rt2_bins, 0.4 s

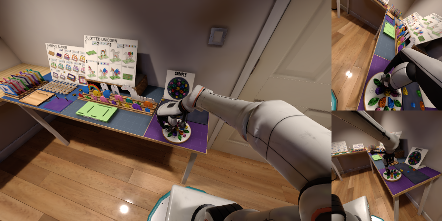R 418 275 55, 0 1 -100, 29 96 1, 5, tips 21 46 177, 23 83 179, 9 62 97, -14 58 87, -31 57 78. Camera 19 177 611, 68 17 -71, 25 -97 0

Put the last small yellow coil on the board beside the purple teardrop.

0 128 128 128 128 128 128 236 128 127 128 128 131 128 128 128 131 128 128 131 128 128 131
